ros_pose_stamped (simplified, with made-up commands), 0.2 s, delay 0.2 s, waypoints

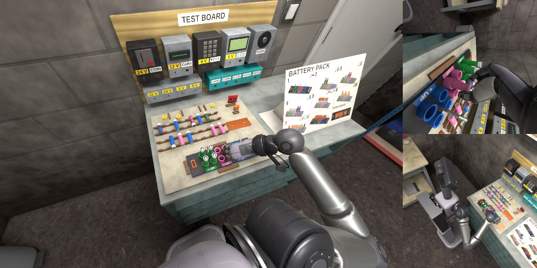R 326 -251 921, 60 -8 -80, 10 99 -2, 12, tips 13 22 105, 13 57 105, 5 37 58, -8 34 53. Base. Head -25 52. Camera 117 -34 1387, 56 -26 -79, -42 -91 0
pose: {position: {x: 0.3260, y: -0.2512, z: 0.9212}, orientation: {x: 0.047, y: 0.947, z: -0.025, w: 0.317}}
gripper: {position: 0.0123}
thumb: {thumb_x: 0.0127, thumb_y: 0.0218, thumb_z: 0.1050}
index: {index_x: 0.0132, index_y: 0.0567, index_z: 0.1055}
middle: {middle_x: 0.0052, middle_y: 0.0366, middle_z: 0.0580}
ring: {ring_x: -0.0084, ring_y: 0.0340, ring_z: 0.0531}
base: {forward: 0.0000, left: 0.0000, turn_left: 0.000}
head: {pan: -0.438, tilt: 0.908}

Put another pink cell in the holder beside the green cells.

pose: {position: {x: 0.3272, y: -0.2519, z: 0.9425}, orientation: {x: 0.047, y: 0.947, z: -0.025, w: 0.317}}
gripper: {position: 0.0097}
thumb: {thumb_x: 0.0127, thumb_y: 0.0243, thumb_z: 0.1041}
index: {index_x: 0.0128, index_y: 0.0547, index_z: 0.1050}
middle: {middle_x: 0.0053, middle_y: 0.0365, middle_z: 0.0614}
ring: {ring_x: -0.0085, ring_y: 0.0339, ring_z: 0.0545}
base: {forward: -0.0001, left: -0.0001, turn_left: 0.000}
